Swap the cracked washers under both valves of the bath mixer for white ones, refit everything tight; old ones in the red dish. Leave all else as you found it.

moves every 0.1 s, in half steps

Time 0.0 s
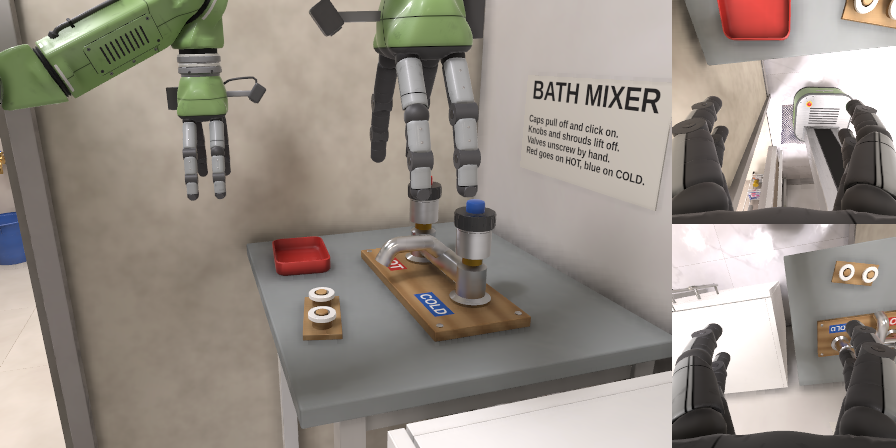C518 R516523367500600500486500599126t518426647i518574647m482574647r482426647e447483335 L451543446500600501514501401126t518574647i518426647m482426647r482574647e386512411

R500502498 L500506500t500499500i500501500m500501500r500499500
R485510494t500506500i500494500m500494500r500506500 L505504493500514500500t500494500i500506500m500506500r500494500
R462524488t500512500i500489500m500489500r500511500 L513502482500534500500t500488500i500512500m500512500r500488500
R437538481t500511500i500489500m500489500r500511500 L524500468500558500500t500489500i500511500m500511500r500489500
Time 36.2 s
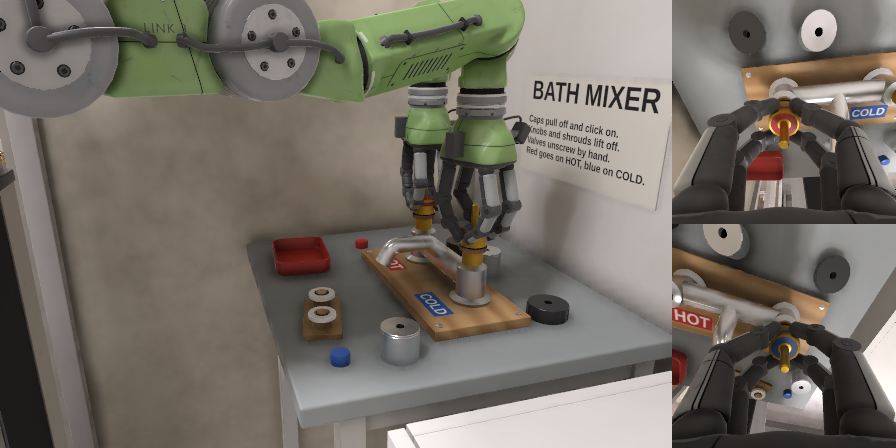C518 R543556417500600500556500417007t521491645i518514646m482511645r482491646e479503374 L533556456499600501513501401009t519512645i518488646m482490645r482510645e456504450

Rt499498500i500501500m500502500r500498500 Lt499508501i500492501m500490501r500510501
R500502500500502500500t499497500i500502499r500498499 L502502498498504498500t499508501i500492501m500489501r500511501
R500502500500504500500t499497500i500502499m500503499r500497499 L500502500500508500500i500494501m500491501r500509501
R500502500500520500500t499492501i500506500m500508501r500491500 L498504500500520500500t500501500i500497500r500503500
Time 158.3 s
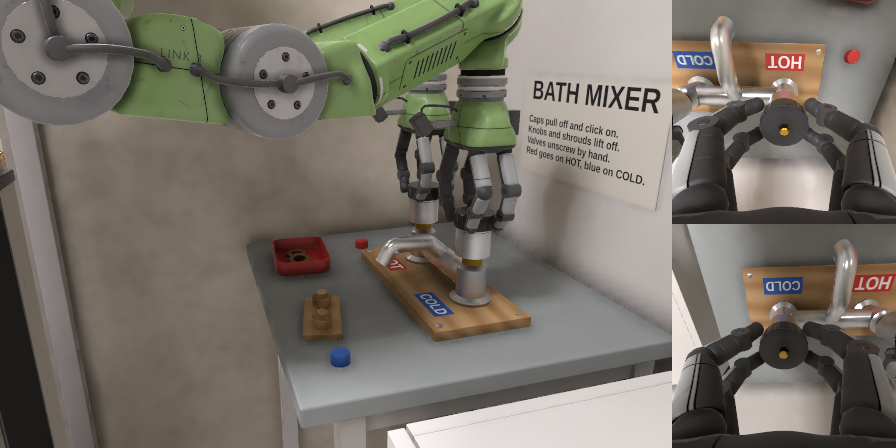C518 R543551417500600500475500597040t519472645i518528646m482529646r482470646e481511375 L533551456500600500475500597041t519528645i518471646m482471645r482529646e457508450

R500480500 L500480500
R500468500 L500468500e512462502
R493466495 L493464507r500499500e513464504
R477474483t500498500i500502500m500501500r500499500 L481468525t500501500i500499500m500499500r500501500
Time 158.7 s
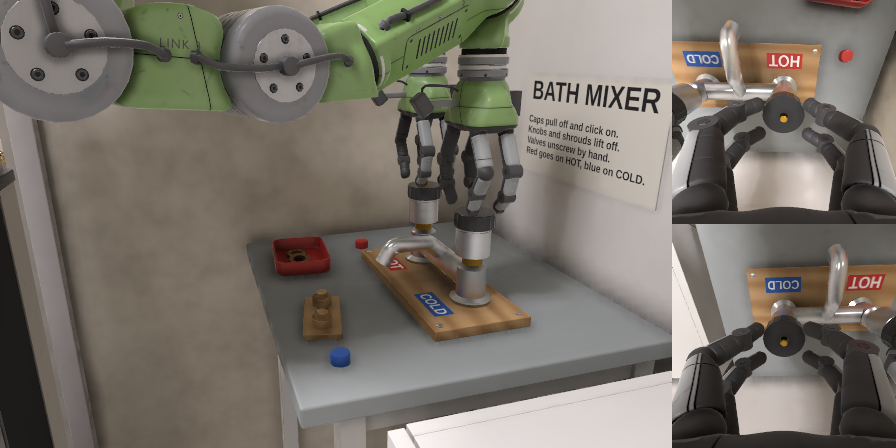C518 R543544417500600500475500597040t519472645i518528646m482529646r482471646e481507375 L532544456500600500475500597040t519528645i518471646m482471646r482529646e457506450

R457492468t500497501i500503501r500498501 L467482547t499503500i500498500m500498500e486472514
R437510455m500502501 L451500566t499503501i500498501e475484520
R427526446 L446522573i500498501r500501501e469494521
R423538443t500499500i500501500r500499500 L448544570t500501501r500501501
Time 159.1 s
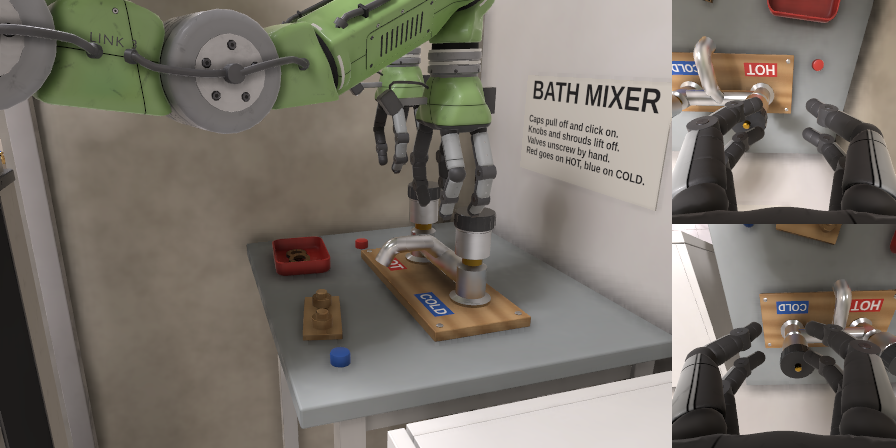C518 R531544408501600500475500597045t519469646i518531647m482531647r482469647e469510367 L523543469501600500475500597046t519531646i518469646m482469646r482530646e450508453

R427546444 L455564561t500501500
R429552446 L465580550m500499501
R432560448 L475594538
R434564449 L482600527
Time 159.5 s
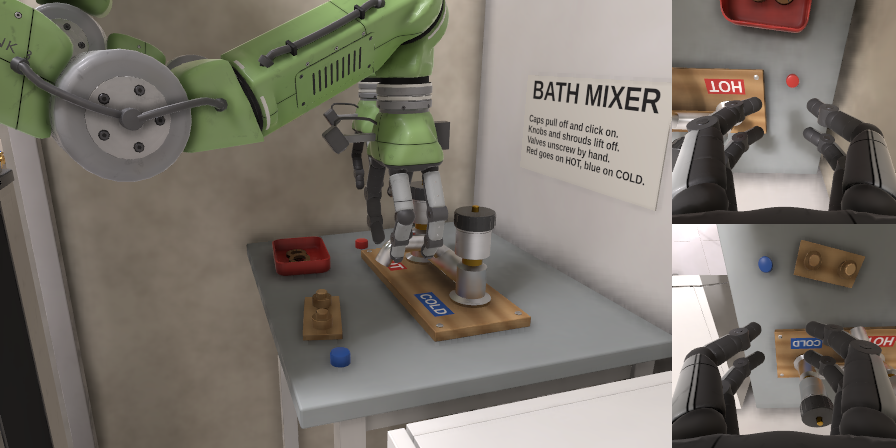C518 R515553396500600501475500597046t519469646i518531646m482531647r482469647e453517356 L515558480500600500475500597047t519531646i518469647m482468647r482531647e444518455

R438570453 L488592516
R443578458 L495574507
R455576468 L500548500
R473566480 L500524498
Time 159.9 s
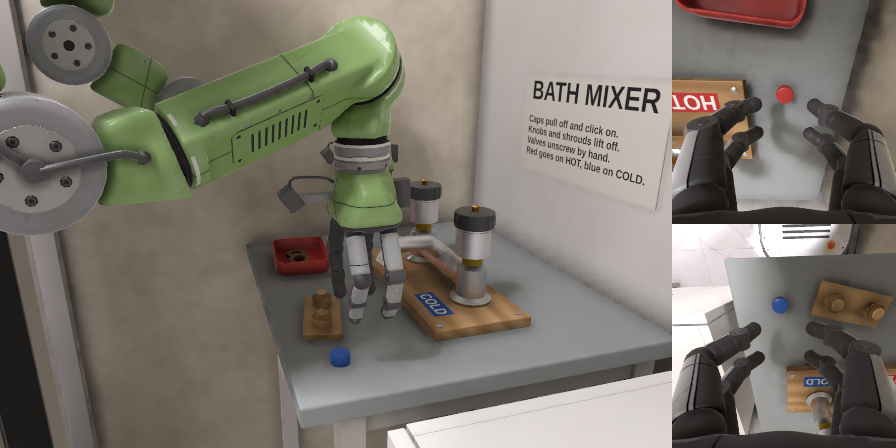C518 R504567388500600500475500597046t519469646i518531646m482531647r482469647e440524347 L514572482500600500475500597047t519532646i518469647m482468647r482531647e442525455

R486548490
R495526497
R498510498
hold
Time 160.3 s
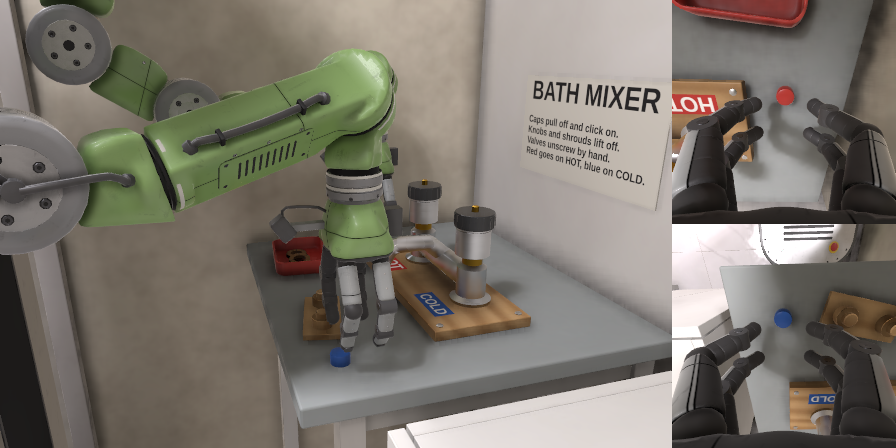C518 R503573387500600500475500597046t519469646i518531646m482531647r482469647e438526346 L513573482500600500475500597047t519532646i518469647m482468647r482531647e442525455

hold
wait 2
L502506500
R498508498
hold
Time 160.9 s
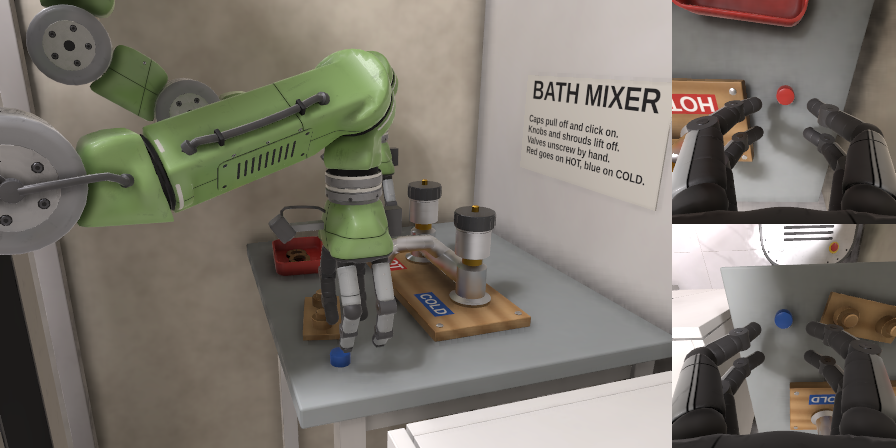C518 R503573386500600500475500597046t519469646i518531646m482531647r482469647e438526346 L514573482500600500475500597047t519532646i518469647m482468647r482531647e442525455

L500504500
hold
R500508500t500502501i500497500m500497500r500503500 L500508500t500498500i500503500m500503500r500497500
R500524500t500503500i500495499m500494499r500505499 L500522502t500497500i500505499m500506499r500495499
R498540500t500514497i500480495m500479494r500521494 L500538502t500486497i500520494m500521494r500479494
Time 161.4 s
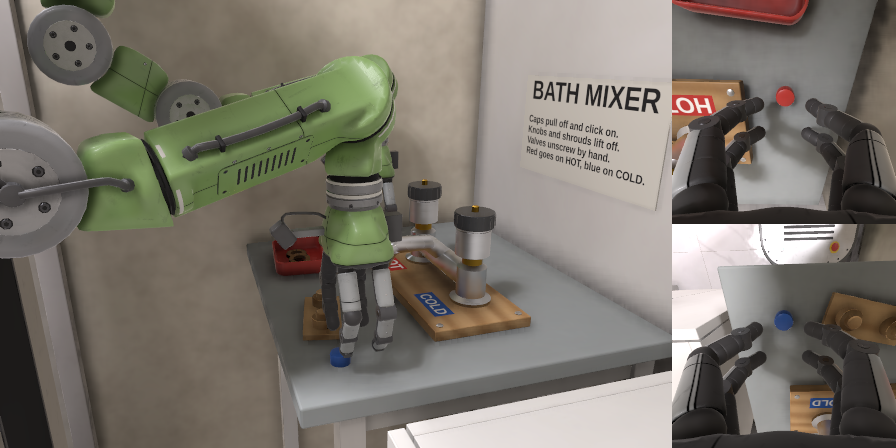C518 R503576386500600500475500597040t519471646i518527646m482527646r482472646e438527346 L514576482500600500475500597041t519529646i518472646m482472646r482527646e442526455

R498542500t500501500i500499500m500498500r500502500 L500542502t500497500i500502500m500502500r500498500
R498534498t500511497i500486496m500487496r500514496 L500532500t500490498i500513497m500513497r500487497
R500520500t500495502i500508503m500509503r500492503 L500520500t500505502i500492503m500492503r500508503
Rm500507502r500493502 Lr500507502
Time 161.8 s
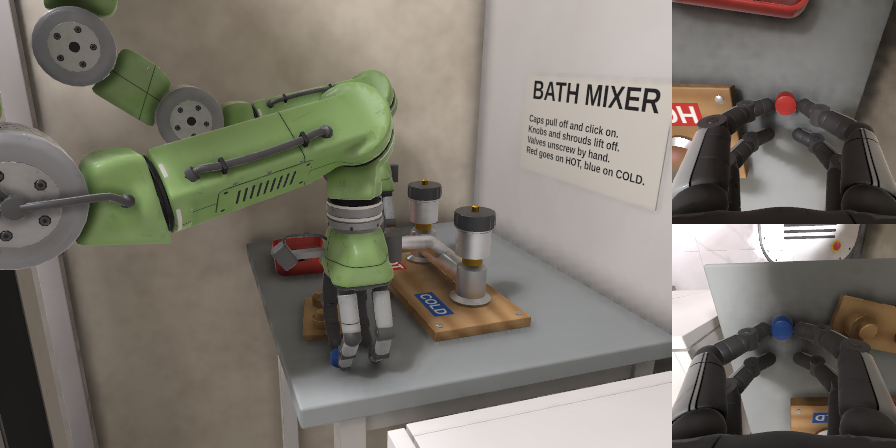C518 R503581387500600500475500597028t519477646i518521645m482520645r482480645e437529346 L514581482500600500475500597028t519523646i518479645m482479646r482520646e442528455

Lm500491502r500509502
R498504498
Rt499504500i500496500m500497500r500503500 Lt500497500i500503500m500504500r500497500
Rt499506500i500494500m500495500r500505500 Lt500494500i500505500r500495500
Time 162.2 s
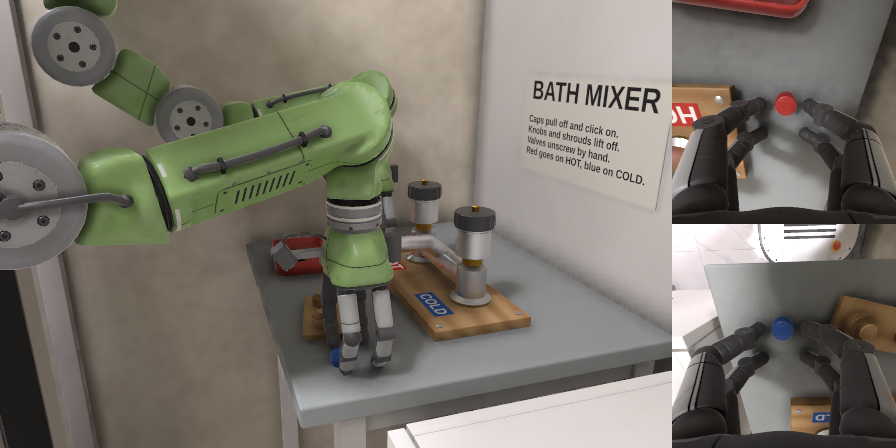C518 R503581386500600500475500597034t518475647i518525647m482525647r482475647e437529346 L514581482500600500475500597034t519525647i518475647m482476647r482525647e442528455

Rt500506500i500494500m500495500r500505500 Li500505500m500505500r500495500
Rt500506500i500494500m500495500r500505500 Lt500495500i500505500m500505500r500495500
Rt500506500i500494500m500495500r500505500 Lt500495500i500505500m500505500r500495500
Rt500506500i500494500m500495500r500505500 Lt500495500i500505500m500505500r500495500
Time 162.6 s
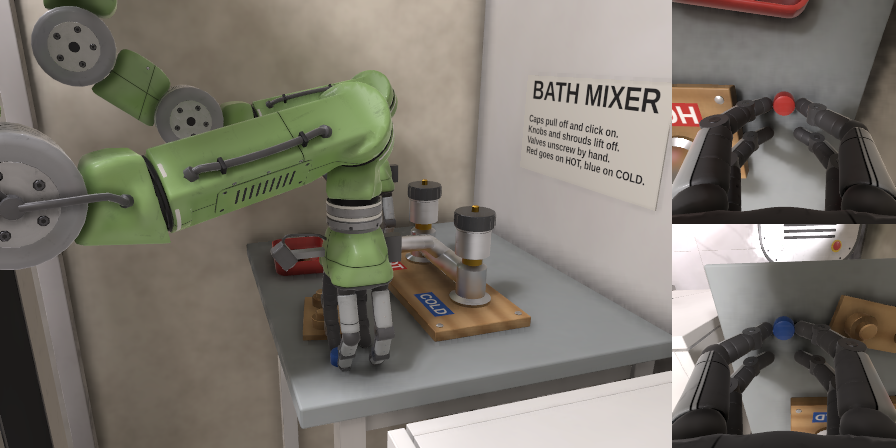C518 R503581386500600500475500597021t518482647i518519647m482518647r482481647e437529346 L514581482500600500475500597022t519519647i518480647m482482647r482519647e442528455

Rt500501499i500499499m500495500r500505500 Lt500494500i500505500m500505500r500495500
Rt500500499m500495500r500505500 Lt500500499i500500499m500505500r500495500
Rm500495500r500505500 Li500500499m500506500r500495500
Rm500495500r500505500 Lm500506500r500495500
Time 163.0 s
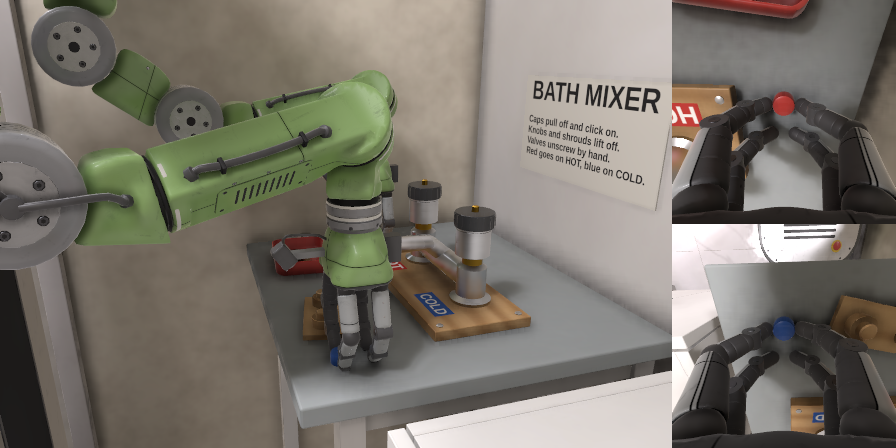C518 R503581386500600500475500597022t518481647i518519647m482513647r482487647e437529346 L514581482500600500475500597023t519519646i518480647m482488647r482513647e442528455

Rm500495500r500505500 Lm500506500r500495500
Rm500494500r500505500 Lm500506500r500495500
Ri500499500m500494500r500505500 Lt500501500m500506500r500495500
Rm500495500r500505500 Lr500495500
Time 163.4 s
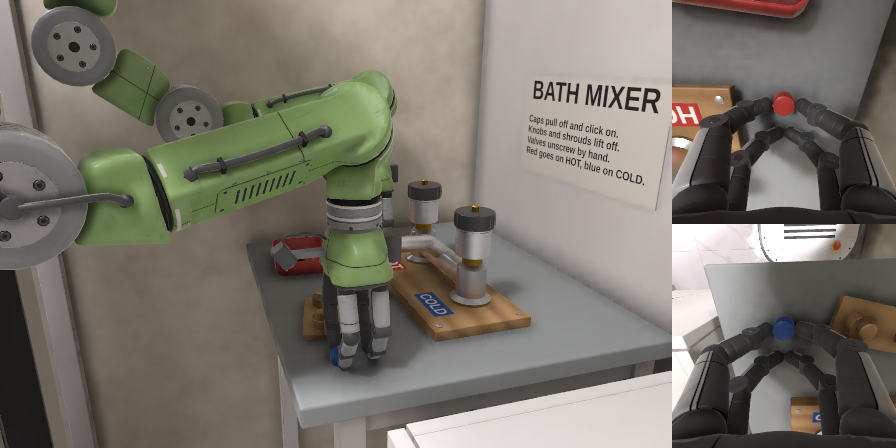C518 R503581386500600500475500597022t518481647i518520647m482507647r482492647e437529346 L514581482500600500475500597023t519519646i518480647m482494647r482508647e442528455

Rt500505498i500493498m500494497r500506497 Lt500495499i500508498m500507497r500493497
Rt500509497i500487496m500490494r500510494 Lt500489497i500515495m500514492r500486493
Rt500507498i500490497m500492496r500508496 L500502500t500485495i500520492m500520488r500481489
R498498500t500507498i500490497m500492496 L500496500m500519489
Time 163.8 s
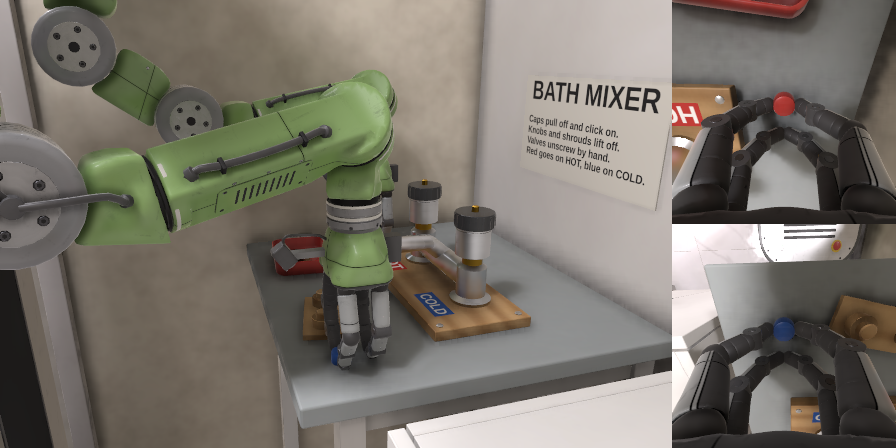C518 R503581386500600500475500597019t518483646i518518647m482506646r482494646e437529346 L514581482500600500475500597018t519517646i518482646m482496646r482506646e442528455

R500486500r500508497 L500484498i500520492r500481490
R505460503e513482508 L502458498m500519490
R511434508 L505432495
R527418520i500489496m500491496r500509496 L512412488
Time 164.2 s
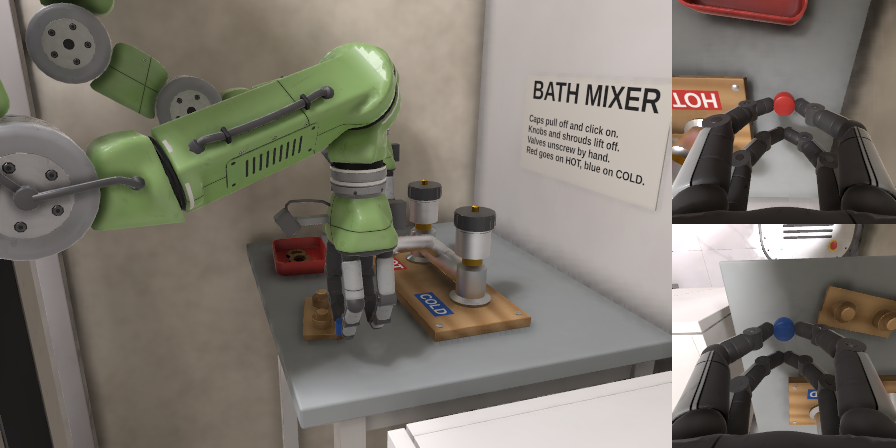C518 R505569388500600500475500597019t518483646i518518647m482505646r482494646e439528347 L514569482500600500475500597018t519517646i518483646m482496646r482506646e442524455

R541416530t500509497i500487495m500489495r500511495 L519406479
R557422540i500486495m500488494r500512494 L530408469
R566430547 L539414460
R572440552 L549424448
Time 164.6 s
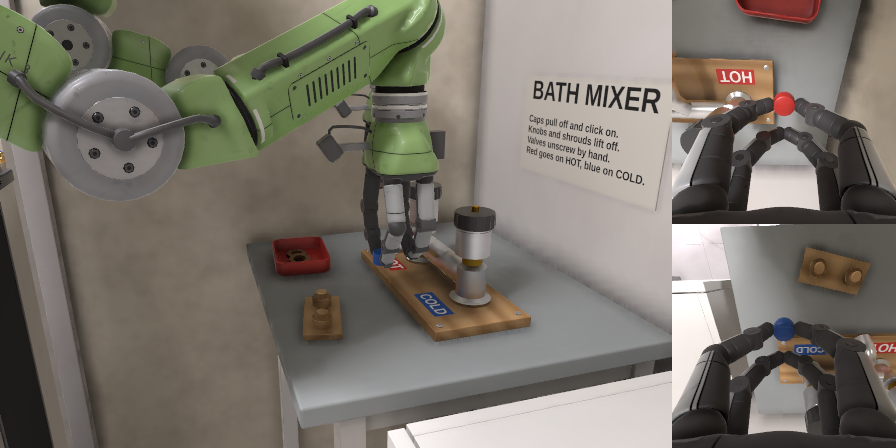C518 R517552397500600500475500597019t518483646i518518646m482505646r482494646e453520356 L521549474500600500475500597018t519517646i518483646m482496646r482506646e448514455

R577450555 L556436439
R581458557t500510496i500486495r500512494 L563454432
R585464558t500511496i500484494m500486493r500514493 L564470430
R586472560t500513495i500482493m500484492r500516492e589428557 L552492442
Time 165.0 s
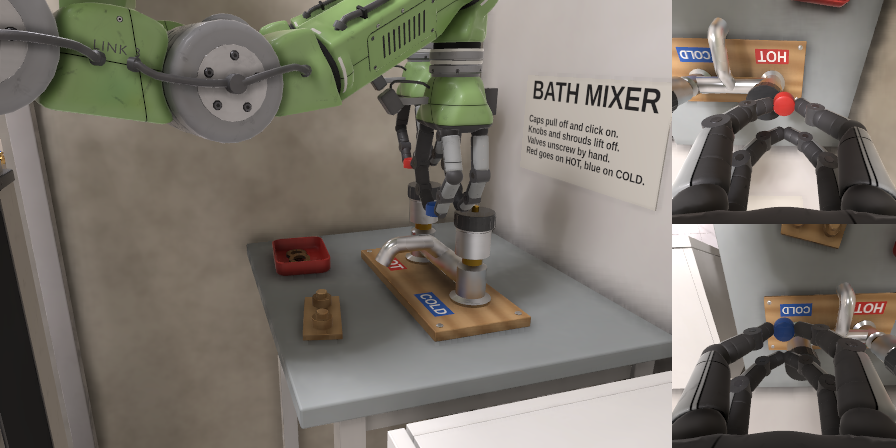C518 R535542409499600499475500597018t518483646i518518646m482505646r482494646e471511368 L534539461500600500475499597018t519517646i518483646m482496646r482506646e459504452

R584480558t500514495i500480492m500482491r500518491e583424554 L537510460
R566496547e565434543 L517514479
R545508534e545454530
R521510517
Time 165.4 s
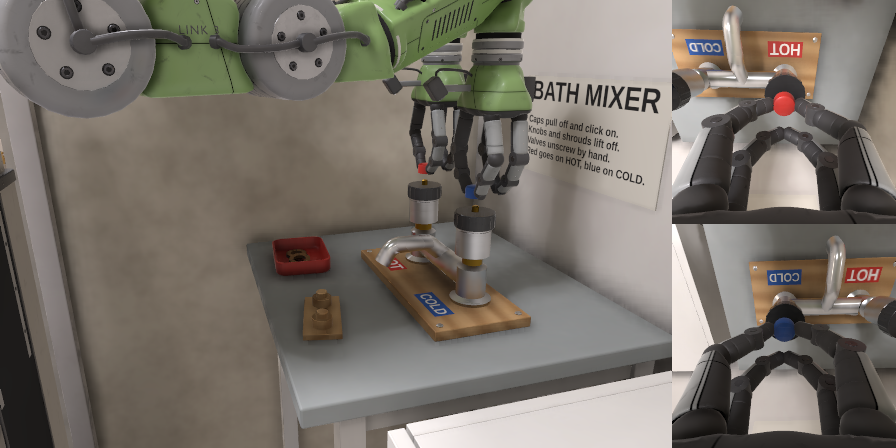C518 R547541418499600499475500597018t518484646i518518646m482505646r482494646e484503377 L538541457500600500475500597018t519517646i518483646m482496646r482506646e463503450

R507508505
hold
hold
hold
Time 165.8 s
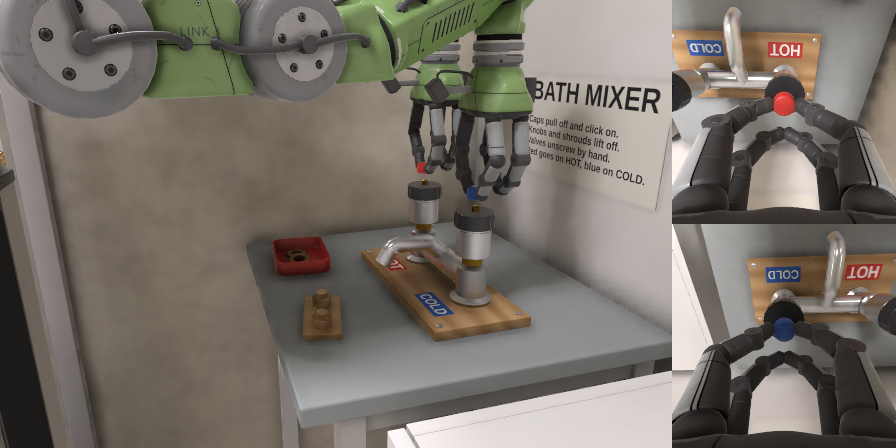C518 R548541418500600500475500597018t518484646i518518646m482505646r482494646e485504377 L538541457500600500475500597018t519517646i518483646m482496646r482506646e463503451

hold
hold
R502504502
hold
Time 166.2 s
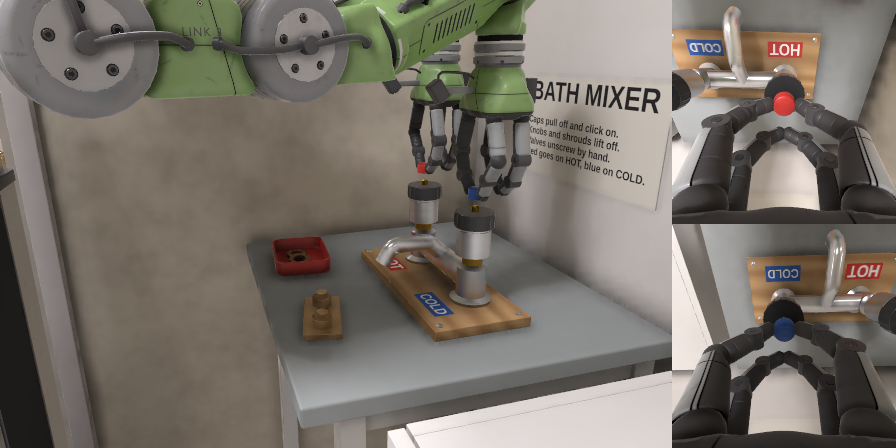C518 R548541419500600500475500597018t518484646i518518646m482505646r482494646e485504377 L538541457500600500475500597018t519517646i518483646m482496646r482506646e463503451

hold
hold
R498512498 L500514500
R495520497 L500522500
R496524499 L500526500
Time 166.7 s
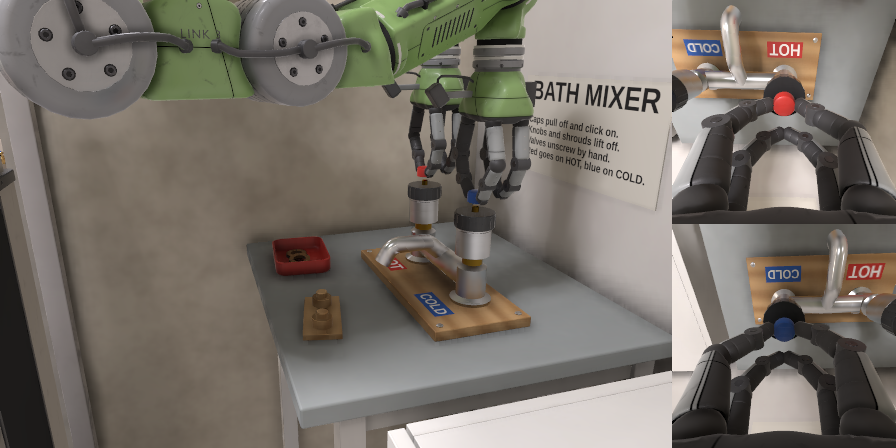C518 R548543418500600500475500597018t518484646i518518646m482505646r482494646e485505377 L538543457500600500475500597018t519517646i518483646m482496646r482506646e463505451

R498522500 L500522500
R500516500e507476505 L500514500e508486501
R500508500 L500508500
hold
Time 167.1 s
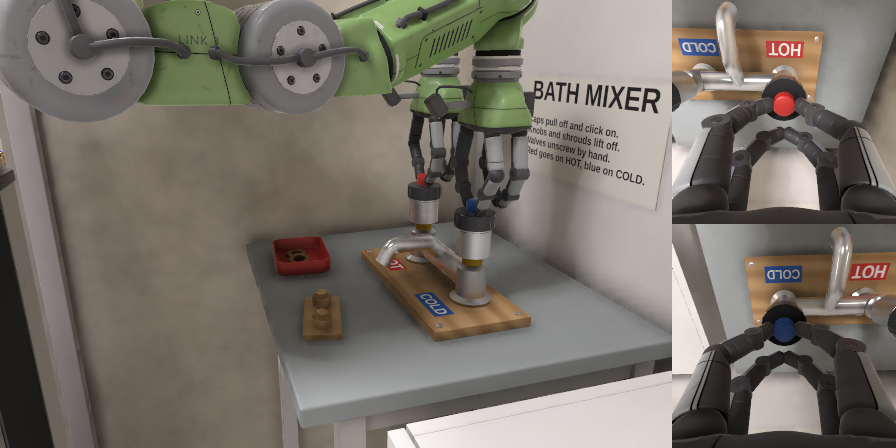C518 R547545418500600500475500597018t518484646i518518646m482505646r482494646e484506377 L538546457500600500475500597018t519517646i518483646m482496646r482506646e463507451

hold
hold
hold
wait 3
Rt500507498i500490497m500491496r500509496 Lt500493498i500510497m500510496r500490496
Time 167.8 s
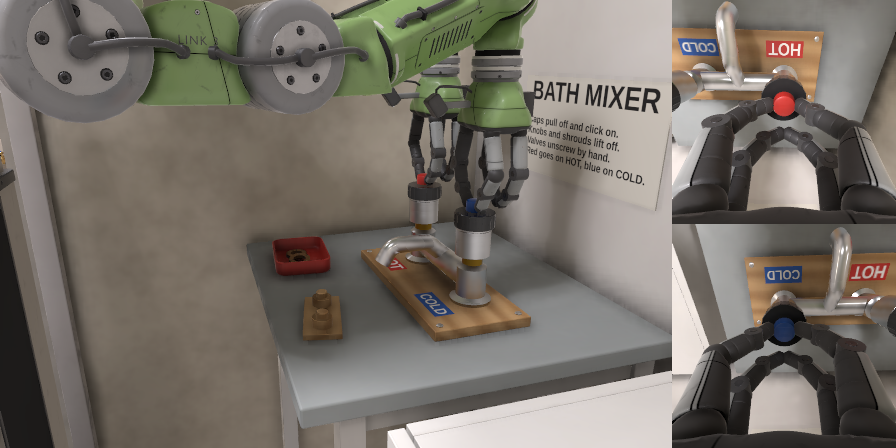C518 R547545418500600500475500597018t518484646i518518646m482505646r482494646e484506377 L538545457500600500475500597018t519517646i518483646m482495646r482506646e463507451

Rt500501500i500499500m500499500r500501500 Lt500499500i500501500m500501500r500499500
Rt500499500i500501500m500501500r500499500 Lt500501500i500499500m500499500r500501500
Rt500499500i500501500m500501500r500499500 Lt500501499i500499499m500499499r500501499
R498504500t500498499i500502499m500502499r500498499 Lt500502499i500498499m500498499r500502499
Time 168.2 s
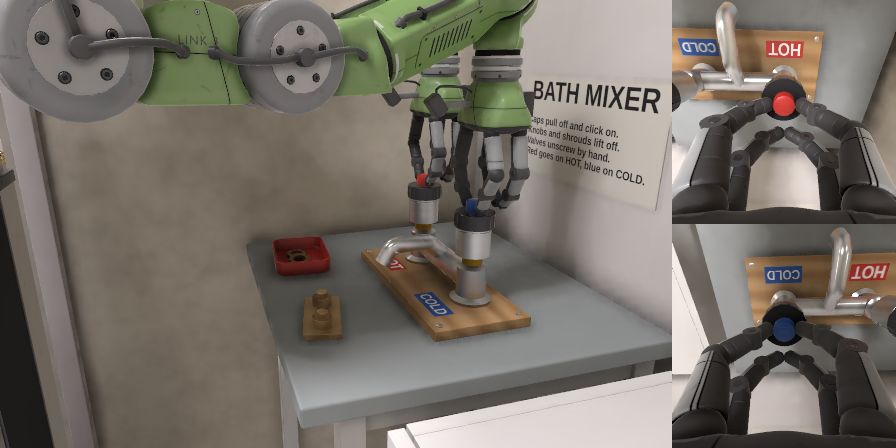C518 R547545418500600500475500597022t518482647i518520647m482507646r482492646e484506377 L538545457500600500475500597023t519519646i518480646m482493646r482508646e463507451

Rt500497499i500502499m500502499r500498499 Lt500503500i500498500m500498500r500502500
Rt500493500i500507500m500511500r500489500 Lt500506500i500494500m500490500r500510500
Rt500496501i500505501m500514501r500487501 Lt500504500m500486500r500513500
Rt500499500i500502500 Lt500501500i500498500r500511500
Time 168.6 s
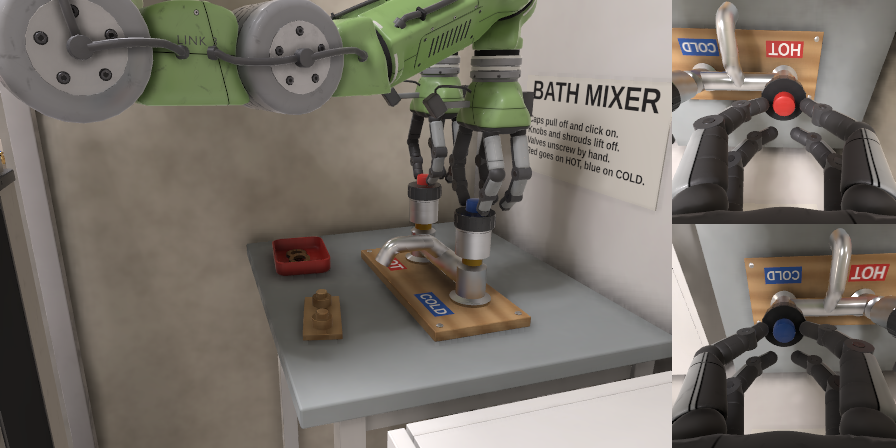C518 R547545418500600500475500597033t518476647i518525647m482518646r482482646e484506377 L538545457500600500475500597033t519524646i518475646m482483646r482518646e463507451

Rt500502500i500498500 Lt500498500i500501500
R502494500i500497500 L500494498i500503500
R504476501r500499500 L500476498
R504472501r500499500 L500472498
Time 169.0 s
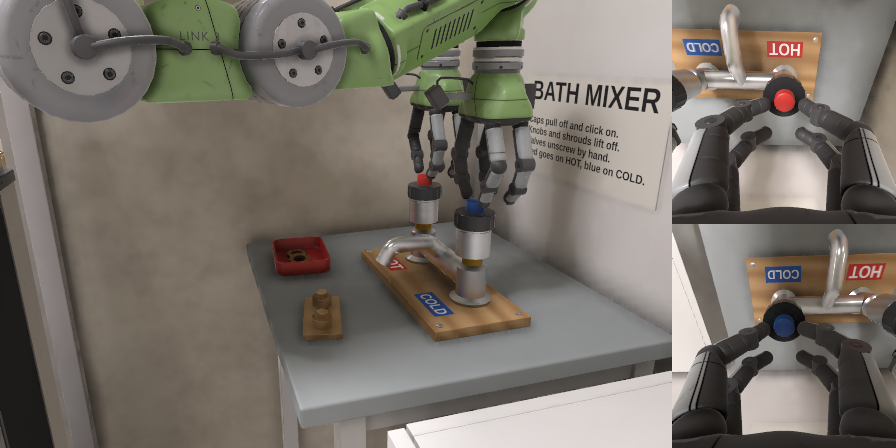C518 R548542418500600500475500597028t518478647i518522647m482522647r482479647e485505377 L538542457500600500475500597028t519522646i518478646m482479646r482522646e463505451

R500486502
hold
L502504500
hold
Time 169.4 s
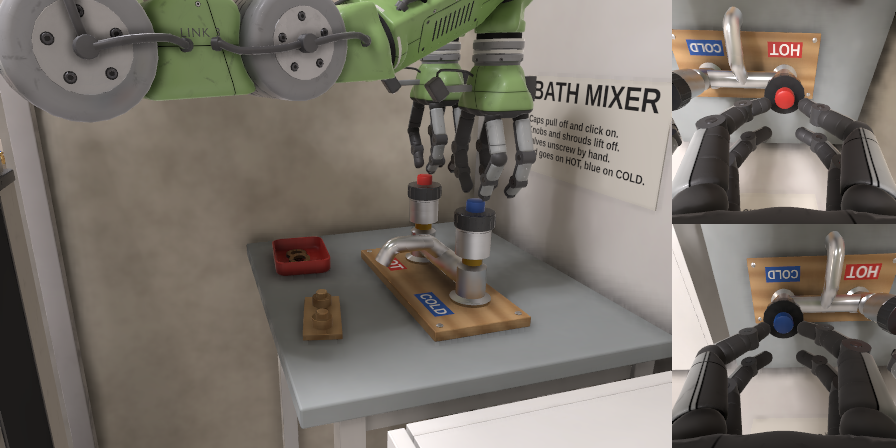C518 R548541418500600500475500597028t518478647i518522647m482522647r482478647e485503377 L538541457500600500475500597028t519522646i518478646m482479646r482522646e463504451

hold
Rt500505500i500495500m500495500r500505500 Lt500496500i500503500m500504500r500496500
hold
Rt500505500i500495500m500495500r500505500 Lt500496500i500503500m500504500r500496500
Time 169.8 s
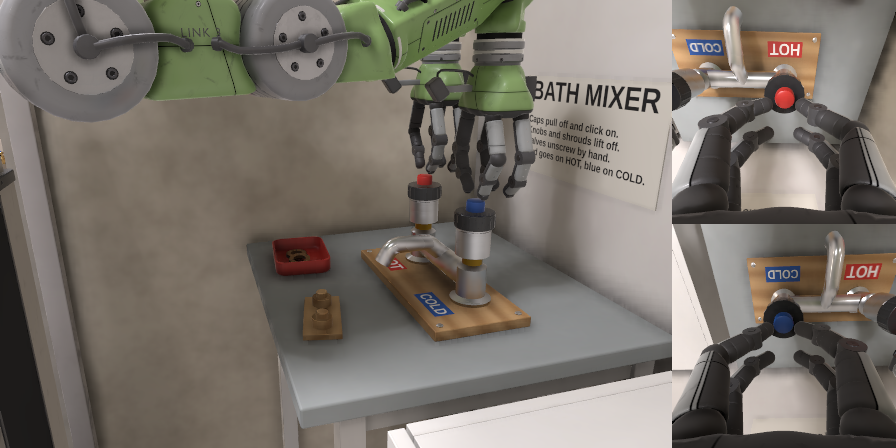C518 R548541418500600500475500597020t518483647i518518647m482518647r482482647e485503377 L538541457500600500475500597022t519519646i518480646m482482646r482519646e463504451

Rt500505500i500495500m500494500r500505500 Lt500496500i500503500m500504500r500496500
Rt500505500i500495500m500495500r500505500 Lt500496500i500503500m500504500r500496500
Rt500505500i500495500m500494500r500505500 Lt500496500i500503500m500504500r500496500
Rt500505500i500495500m500494500r500505500 Lt500496500i500503500m500504500r500496500
